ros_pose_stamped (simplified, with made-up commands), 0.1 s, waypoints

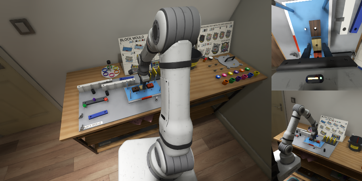R 541 36 70, 0 -1 -100, 98 21 0, 40. Base. Camera 0 142 678, 63 -6 -77, -10 -99 0
pose: {position: {x: 0.5412, y: 0.0358, z: 0.0695}, orientation: {x: 0.630, y: 0.777, z: -0.002, w: 0.002}}
gripper: {position: 0.0401}
base: {forward: 0.0000, left: 0.0000, turn_left: 0.000}

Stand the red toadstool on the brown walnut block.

pose: {position: {x: 0.5263, y: 0.0875, z: 0.1295}, orientation: {x: 0.626, y: 0.779, z: 0.000, w: -0.003}}
gripper: {position: 0.0371}
base: {forward: 0.0006, left: 0.0000, turn_left: 0.000}
